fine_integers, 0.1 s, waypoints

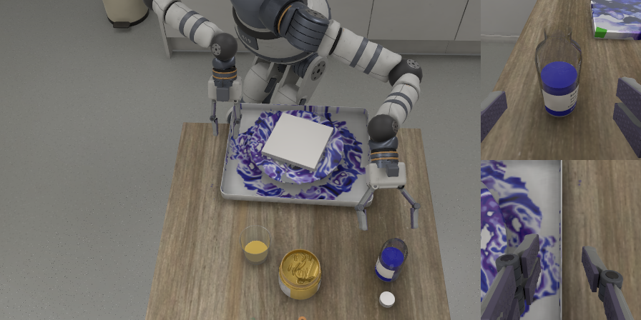R 363 233 94, 32 30 -90, 69 -72 0, 44. L 279 730 108, 55 66 -50, 77 -64 0, 104. Camera 886 1008 1194, -35 -49 -80, -76 65 -6
36332,23312,9385,-26998,-10800,-6205,4399,27881,73032,10753,-21841,-10157,-12537,10448

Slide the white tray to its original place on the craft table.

36284,23323,9393,-26978,-10790,-6192,4399,27900,73019,10734,-21881,-10143,-12561,10450
